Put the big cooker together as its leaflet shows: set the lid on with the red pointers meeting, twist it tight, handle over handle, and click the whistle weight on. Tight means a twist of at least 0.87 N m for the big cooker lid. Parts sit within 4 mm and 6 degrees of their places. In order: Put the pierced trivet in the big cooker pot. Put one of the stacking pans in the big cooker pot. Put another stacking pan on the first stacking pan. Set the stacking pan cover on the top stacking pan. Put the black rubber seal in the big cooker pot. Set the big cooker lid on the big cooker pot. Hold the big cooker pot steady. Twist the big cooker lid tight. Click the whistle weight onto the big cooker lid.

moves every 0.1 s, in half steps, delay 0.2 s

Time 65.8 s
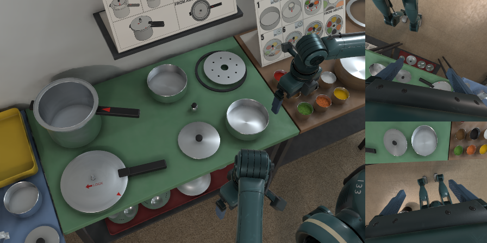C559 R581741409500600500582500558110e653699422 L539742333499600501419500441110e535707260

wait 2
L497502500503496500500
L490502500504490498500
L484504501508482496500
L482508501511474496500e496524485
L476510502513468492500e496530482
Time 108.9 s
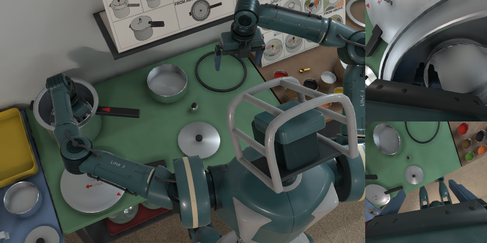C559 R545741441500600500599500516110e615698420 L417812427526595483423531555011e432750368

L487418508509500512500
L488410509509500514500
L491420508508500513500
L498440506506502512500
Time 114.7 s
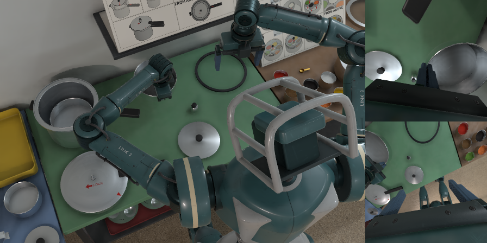C559 R545741441500600500599500516110e615698421 L481797450496599516467484593003e439743382

L424440448494488501500
L415452447494486498500
L408464446492486497500
L403474453492486497500
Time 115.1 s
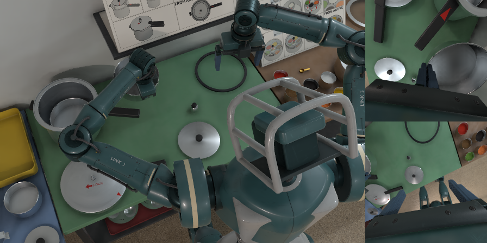C559 R545741441500600500599500516110e615698420 L467781440494599513459485590003e433738369

L399482462492488497500
L395490470494488498500
L395496474494488498500
L394500479494486498500
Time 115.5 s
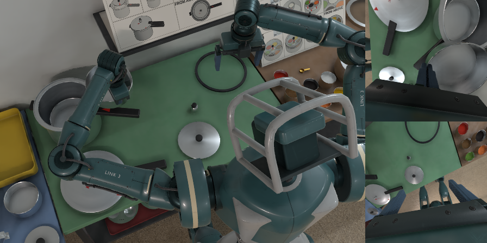C559 R545741441500600500599500516110e615698420 L444775429497600507449492586003e428740354

L396504483494486498500e498500489
L406510485494488498500e500494493
L431514489497488498500e500498497
L459518495498490499500
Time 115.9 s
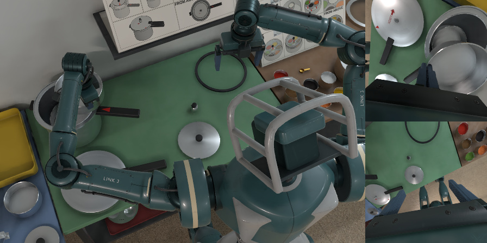C559 R544741441500600500599500516110e615698420 L422776424499600502441498581003e428740351

L481534498
L494548501499498502500
L500548500
L500538500
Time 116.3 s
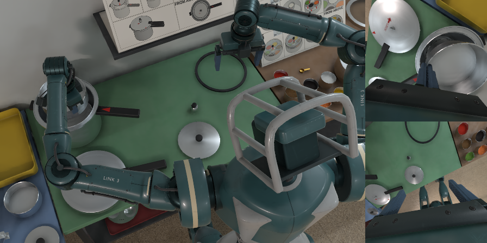C559 R545741441500600500599500516110e615698421 L414780423500600500437500577003e428741351

L500522500
hold
hold
hold
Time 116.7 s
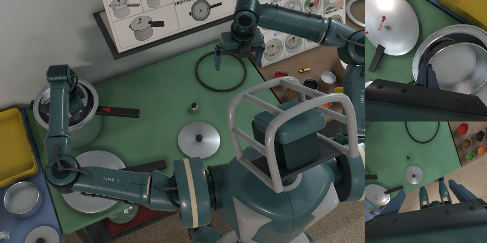C559 R545741441500600500599500516110e615698421 L414789423500600499436500577003e427743351

hold
L500514503504500498500
L500532503506500499500
L499548502
L499554502503500500500
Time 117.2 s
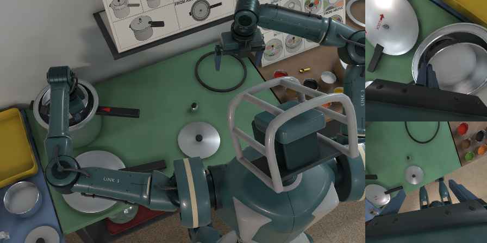C559 R545741441500600500599500516110e615698421 L414791423501600501436500577003e427743350

L500546500
L498530499
L500516500497500498500
L502508501494500495500
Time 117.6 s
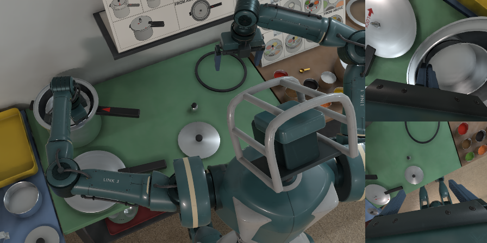C559 R544741441500600500599500516110e615698421 L414802424501600502436499577003e427745349

L502504501492500494500
L501504498490500493500
hold
hold
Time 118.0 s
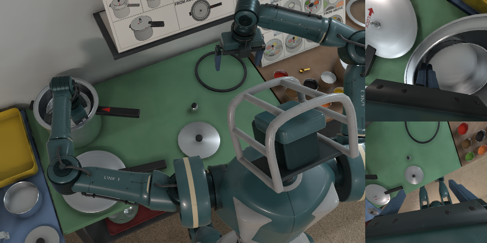C559 R545741441500600500599500516110e615698421 L414802424504600499436503577003e428746351

hold
L500500500500500500500
hold
hold
hold
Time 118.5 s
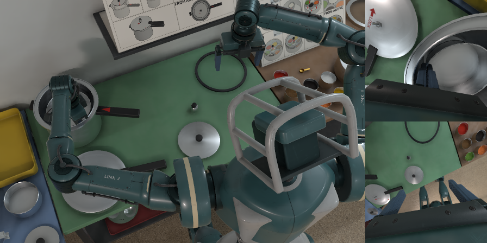C559 R545741441500600500599500516110e615698421 L414803424504600498436504577003e428746352

L500502500498500499510
L500502500498500499506
hold
hold
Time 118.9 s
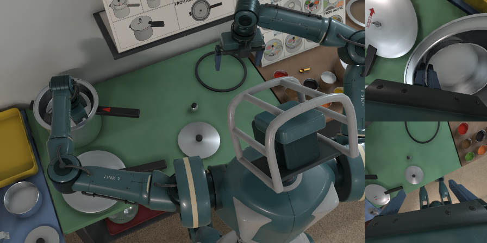C559 R545741441500600500599500516110e615698421 L414803424504600498436504577010e428746352

hold
hold
L500486500497500498500
L498468499495500496500
L499444502
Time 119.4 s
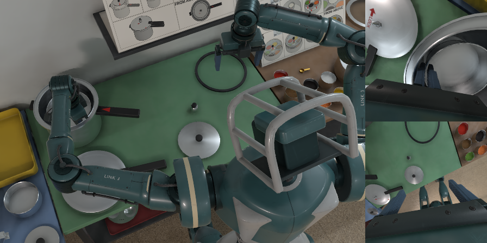C559 R545741441500600500599500516110e615698421 L414802424505600497436506577008e428745353

L500430503
L509438502500504500500
L522458501500508500500
L550476500500514500500
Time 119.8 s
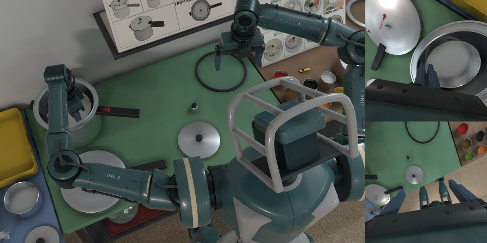C559 R545741441500600500599500516110e615698421 L414790424506600496436507577008e428743354

L578484498502520501507
L600490500502524501500
L610494499500526500513
L614500497500528500500
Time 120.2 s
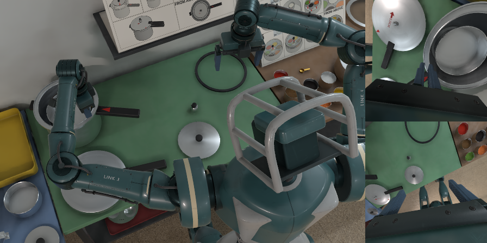C559 R545741441500600500599500516110e615698421 L426785424505600496446506584014e428742353

L614504497501530498507e504492515
L615510496501530498500
L612514496501528498506
L611524495501530498500
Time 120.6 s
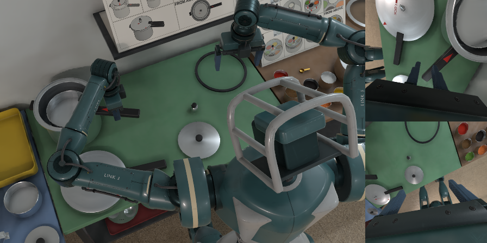C559 R545741441500600500599500516110e615698421 L453786423503600496467505594029e428741356

L608530495501530498507
L607540497501530498500
L603546499501532498500
L599552501503532500500e527506565
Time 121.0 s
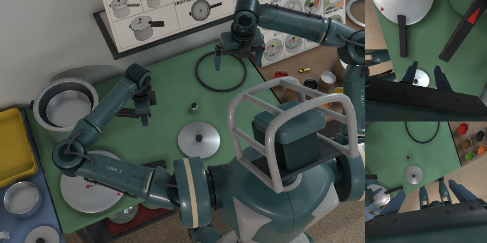C559 R545741441500600500599500516110e615698421 L474791422502600496486504599042e430742362

L599556501503532500500
L597558500501532498500
L596558499501532498500
L591556498501530498500
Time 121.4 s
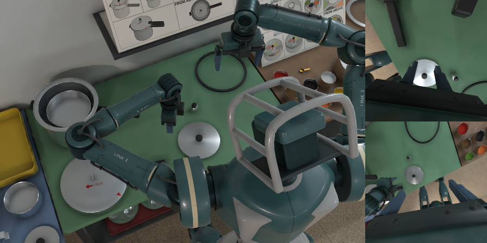C559 R545741441500600500599500516110e615698421 L496802422501600497510503599042e435744376

L583550499504528498500
L563538499503522500500
L542524501501514498500
L520512500
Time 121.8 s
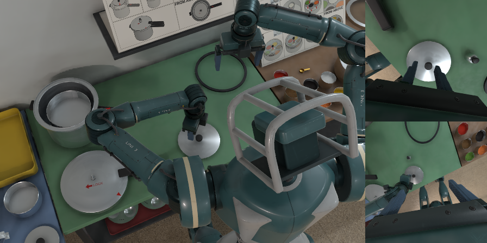C559 R545741441500600500599500516110e615698421 L515814422501600498533502595042e447751393

hold
hold
L500500500
L502502501
L500510503502500501500
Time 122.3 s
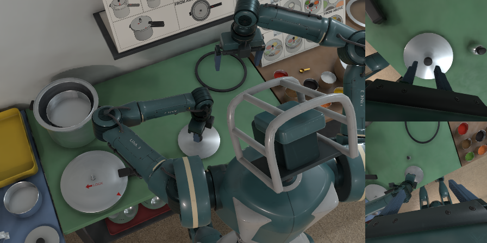C559 R545741441500600500599500516110e615698421 L518816422502600498535501594042e449752394

L500520503502500501494
L501530506503500500500e503506502
L501536506504500501495
L502532504
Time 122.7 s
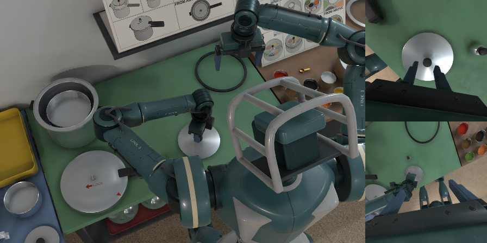C559 R545741441500600500599500516110e615698421 L518819423501600499535501594037e449753395

L502524501
L500512500
hold
hold
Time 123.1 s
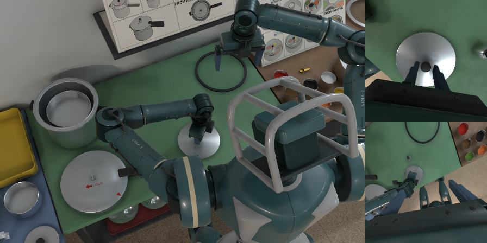C559 R545741441500600500599500516110e615698421 L518825423501600500535499594035e450755395

L500500500500500500465
hold
hold
hold
hold
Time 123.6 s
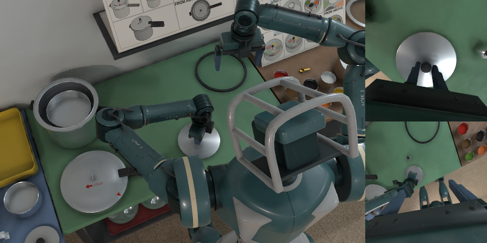C559 R545741441500600500599500516110e615698421 L518825423501600500535499594025e450755395

hold
L497484500
L493466500
L477446498
L456432495
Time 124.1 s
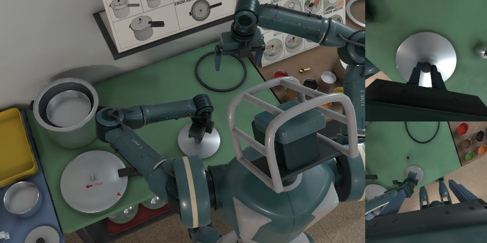C559 R545741441500600500599500516110e615698421 L518824423501600500535499594024e450755395

L440424493
L432420492
L427418491497500500500
L427420491
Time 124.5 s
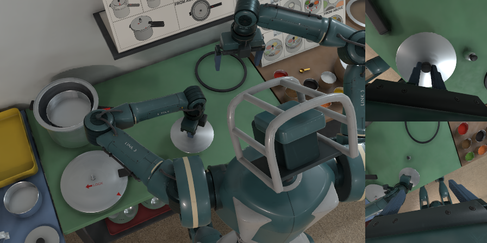C559 R545741441500600500599500516110e615698421 L510810422501600501535499594024e443748388

L422424494
L416430495
L409440502
L404450508e480486443
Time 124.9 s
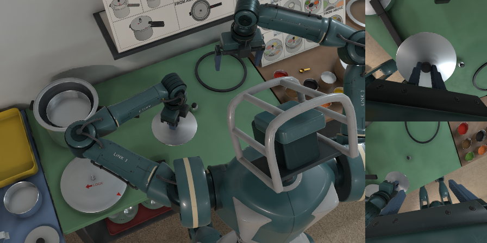C559 R545741441500600500599500516110e615698421 L494793421501600500535499594024e435742374

L398464514
L395474517
L396484520
L395488524
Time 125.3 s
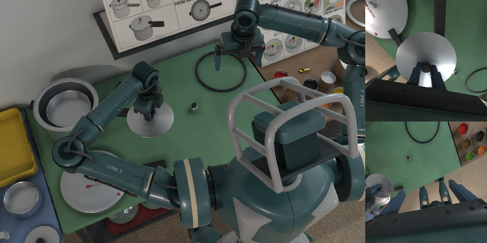C559 R545741441500600500599500516110e615698421 L474782422501600500535499594024e430740362

L392494525499500502500
L392496525
L394500526
L395500527
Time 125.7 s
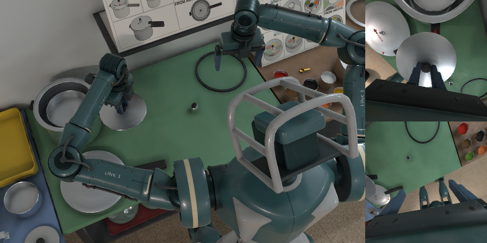C559 R545741441500600500599500516110e615698421 L448780427501600500535500594024e429741357

L394502529e505492516
L394502529
L394504529
L398508526
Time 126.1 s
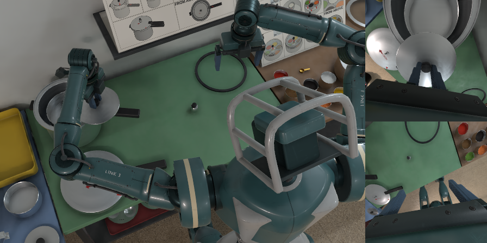C559 R545741441500600500599500516110e615698421 L425780432501600500535500594024e430740361

L413512523
L434516518
L463528513
L487538508
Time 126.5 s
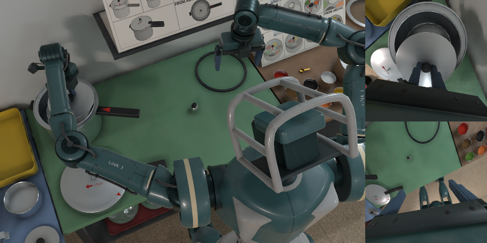C559 R544741441500600500599500516110e615698421 L407781437502600500535499594024e432739368

L498542503
L502536501
L502522501
hold
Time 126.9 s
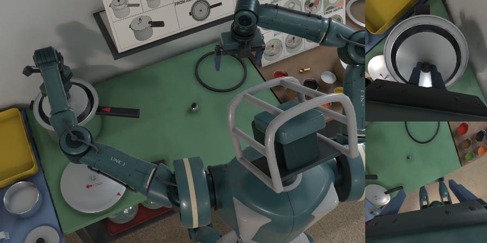C559 R545741441500600500599500516110e615698421 L401789438500600500535500594024e433742371

hold
hold
hold
L503508500499500502500
L503518500
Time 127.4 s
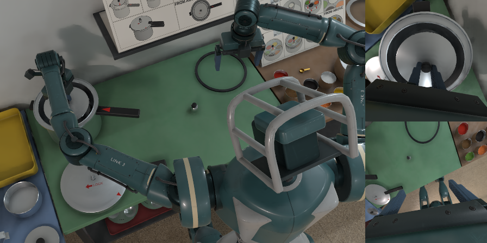C559 R545741441500600500599500516110e615698421 L402791438500600500535500594024e433743371

L501522498
L500520500
L502518501
L502514501
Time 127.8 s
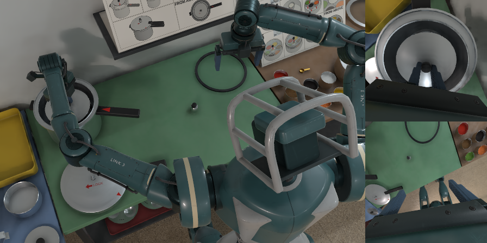C559 R545741441500600500599500516110e615698421 L402795438500600500535500594024e433744370

hold
hold
L498504499499500502500
hold
hold
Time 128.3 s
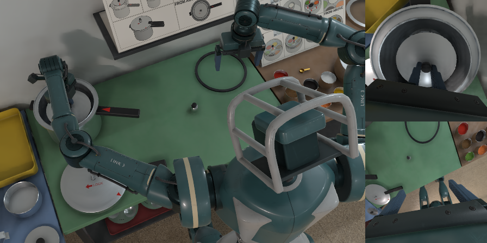C559 R545741441500600500599500516110e615698421 L402797438500600501535499594024e433745370

L498504499497500500511
hold
L500502500
hold
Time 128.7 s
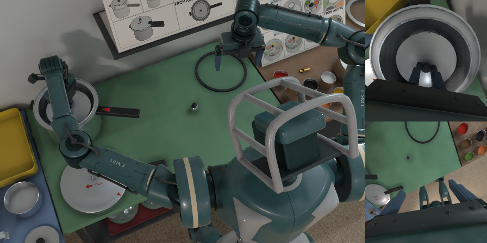C559 R545741441500600500599500516110e615698421 L402797438500600501535500594029e433745370

hold
hold
L500484500
L500466500
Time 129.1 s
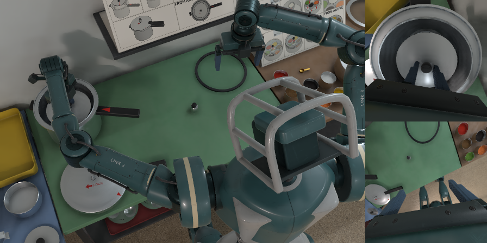C559 R545741441500600500599500516110e615698421 L402797438499600500535500594035e433745370

L503454500
L507452498
L523464492
L545476486
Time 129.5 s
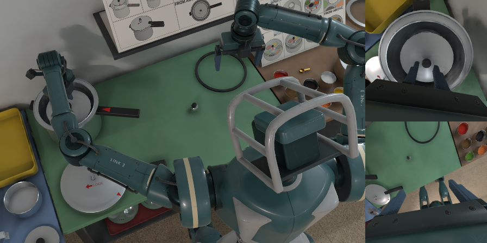C559 R545741441500600500599500516110e615698421 L402790438499600500535500594035e433743370

L572484481
L592488476
L603492475e489496462
L605494476
